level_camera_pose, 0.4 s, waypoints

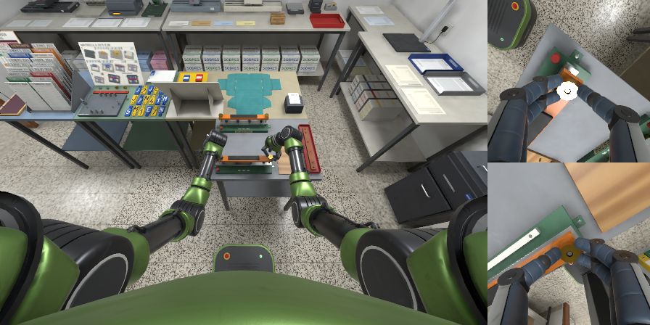R 152 839 524, 1 100 0, 88 -1 -48, 17, tips 0 -18 145, 12 16 146, -12 17 146. L -152 839 523, 1 100 -2, -51 2 86, 18, tips 0 19 145, 12 -16 147, -12 -17 146. Base. Camera 961, 0 87 50, 100 0 0
R538710381501600500588499452017t500500500i500500500m500500500 L462710381501600498449502586018t500500500i500500500m500500500 B500500500

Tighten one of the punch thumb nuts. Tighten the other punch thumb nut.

R538710381500600501562500422003t500516494i500491497m500490497 L462710381500600500488500599003t500483493i500512496m500510497
